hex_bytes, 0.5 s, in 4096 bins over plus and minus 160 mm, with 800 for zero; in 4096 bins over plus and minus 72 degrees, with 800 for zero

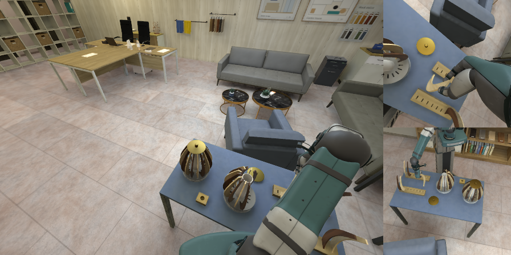R 567 706 430, -31 80 -51, 42 60 68, 7, tips 16 31 124, 16 60 126, 6 45 63. Base. Camera 1820, 0 66 75, 100 0 0

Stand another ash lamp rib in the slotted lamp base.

AB275E86E7F846B33FFFF800800800800800800800800800800800800
